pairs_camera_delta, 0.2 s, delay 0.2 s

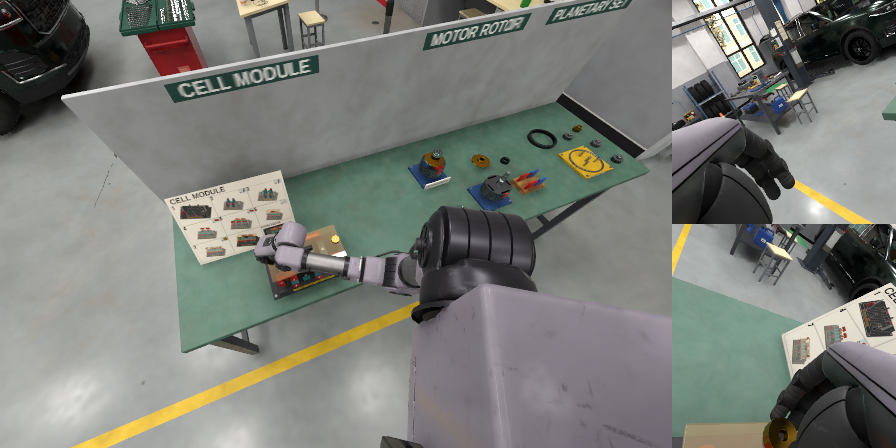R -229 132 895, 0 52 85, -98 -19 12, 21, tips 15 29 124, 22 64 125, 5 65 125, -12 41 59, -27 38 54. L -121 655 457, -27 32 91, 95 22 20, 42, tips 15 -18 124, 23 -75 125, 5 -75 125, -13 -76 122, -34 -76 109. Base. Camera 1787, 0 -52 -86

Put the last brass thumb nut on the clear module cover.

R: position x=+1 y=+0 z=+0 rotation rx=+0.8 ry=+26.8 rz=+44.3 grip=-15 thumb thumb_x=+2 thumb_y=+20 thumb_z=-6 index index_x=-1 index_y=-11 index_z=-4 middle middle_x=+0 middle_y=-11 middle_z=-4 ring ring_x=+0 ring_y=+2 ring_z=-4 little little_x=+0 little_y=+2 little_z=-3 | L: position x=+0 y=+0 z=+0 rotation rx=+0.1 ry=+0.0 rz=+0.0 grip=+1 thumb thumb_x=+0 thumb_y=+0 thumb_z=+0 index index_x=+0 index_y=+0 index_z=+0 middle middle_x=+0 middle_y=+1 middle_z=+0 ring ring_x=+0 ring_y=+0 ring_z=+0 little little_x=+0 little_y=+0 little_z=+0 | base forward=+0 left=+0 turn_left=+0.0
